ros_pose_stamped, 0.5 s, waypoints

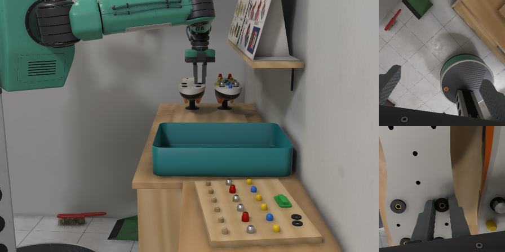R 672 -61 157, 0 0 -100, 91 -42 0, 19. L 552 373 437, 0 0 -100, 0 -100 0, 110. Base. Camera -349 -1545 431, 53 81 -24, 84 -55 0
right_pose: {position: {x: 0.6724, y: -0.0609, z: 0.1571}, orientation: {x: 0.843, y: 0.538, z: -0.002, w: 0.002}}
right_gripper: {position: 0.0195}
left_pose: {position: {x: 0.5516, y: 0.3734, z: 0.4367}, orientation: {x: 1.000, y: 0.000, z: -0.001, w: 0.001}}
left_gripper: {position: 0.1100}
base: {forward: 0.0000, left: 0.0000, turn_left: 0.000}

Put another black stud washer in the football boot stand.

right_pose: {position: {x: 0.6724, y: -0.0614, z: 0.1561}, orientation: {x: 0.843, y: 0.538, z: -0.002, w: 0.002}}
right_gripper: {position: 0.0345}
left_pose: {position: {x: 0.5520, y: 0.3732, z: 0.4366}, orientation: {x: 1.000, y: 0.000, z: 0.000, w: 0.000}}
